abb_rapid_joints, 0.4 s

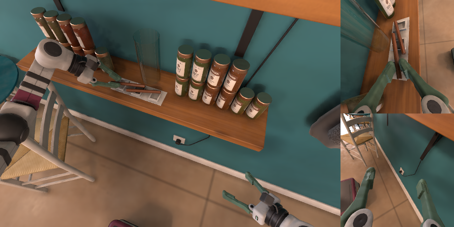R joints 16 44 60 -76 73 -82, 499 -311 833, 46 73 -50, 81 -58 -9, 100. L joints 66 35 26 -111 84 -92, 654 212 980, 35 -64 -68, -93 -27 -23, 10. Torso joints 687. Camera 315 -125 1479, 49 18 -86, 36 -93 1
T_ROB_R: MoveAbsJ [15.8,44.2,60.0,-75.9,72.6,-81.6], vmax, fine, tool0;
T_ROB_R: g_MoveTo 100.0;
T_ROB_L: MoveAbsJ [65.8,34.7,26.5,-111.0,84.5,-92.5], vmax, fine, tool0;
T_ROB_L: g_MoveTo 10.3;
Set_torso [686.5];

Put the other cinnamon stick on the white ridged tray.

T_ROB_R: MoveAbsJ [15.9,44.2,59.9,-75.8,72.6,-81.7], vmax, fine, tool0;
T_ROB_L: MoveAbsJ [62.5,34.2,32.0,-111.2,82.7,-88.3], vmax, fine, tool0;
T_ROB_L: g_MoveTo 6.7;
